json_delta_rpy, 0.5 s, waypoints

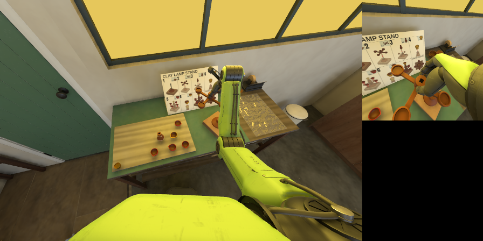R 641 -157 1100, 2 35 -94, 84 -51 -17, 27, tips 15 24 124, 24 66 125, 6 66 125, -10 43 56. Base. Camera 122 1 1584, 56 2 -83, 3 -100 0

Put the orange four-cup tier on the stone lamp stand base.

{"arm": {"position": {"x": 0.2, "y": 1.3, "z": 0.9}, "rotation": {"roll": 0.2, "pitch": 0.1, "yaw": -0.4}, "grip": 0.13, "thumb": {"thumb_x": 1.8, "thumb_y": 21.4, "thumb_z": -6.0}, "index": {"index_x": -1.0, "index_y": -9.2, "index_z": -2.8}, "middle": {"middle_x": -0.4, "middle_y": -12.8, "middle_z": -5.6}, "ring": {"ring_x": 0.0, "ring_y": 0.1, "ring_z": 0.0}}, "base": {"forward": 0.0, "left": 0.0, "turn_left": -4.7}}
